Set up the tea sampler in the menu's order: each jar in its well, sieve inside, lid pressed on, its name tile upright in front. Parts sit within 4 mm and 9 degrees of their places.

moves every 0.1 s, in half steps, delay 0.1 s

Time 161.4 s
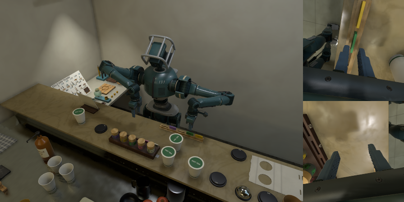C536 R466737542500600499545501589060e412665588 L563748509500600500454500411019e629708542

R462484605
R463488602
R469510588
R478534566e472514546
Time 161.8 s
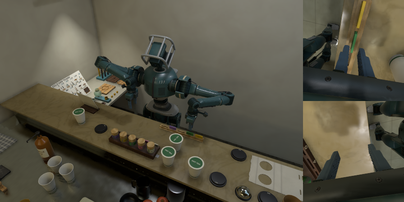C536 R459735563500600499545500589060e401664606 L563748509500600500454500411019e629708542

R487544536e485512519
R495536512
R499522503
R500508500
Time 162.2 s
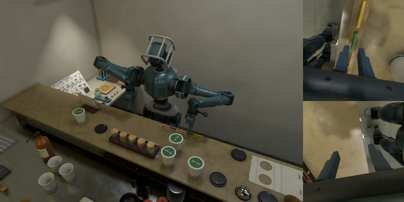C536 R456742570500600500545500589060e397667612 L563748509500600500454500411019e629708542

hold
hold
hold
L500516500
L498532501
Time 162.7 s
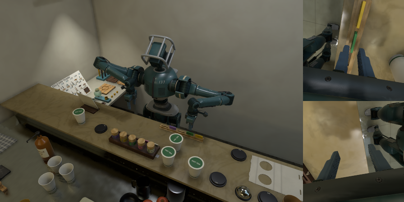C536 R456743570500600500545500589060e396667611 L563748509500600500454500411019e629708542

L498544501
L499546498500498500500
L500540500
L500528500
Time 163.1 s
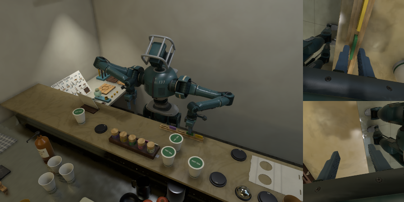C536 R456743570500600500545500589060e396667611 L562757509500600500455500411019e629709543

hold
L500504500
hold
L500500500500500500481
hold
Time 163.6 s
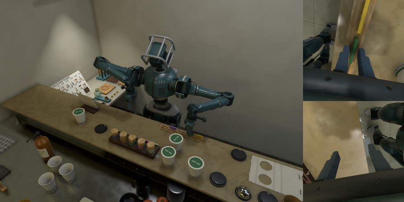C536 R456743570500600500545500589060e396667611 L562759509500600500455500411019e629709543

hold
hold
hold
hold
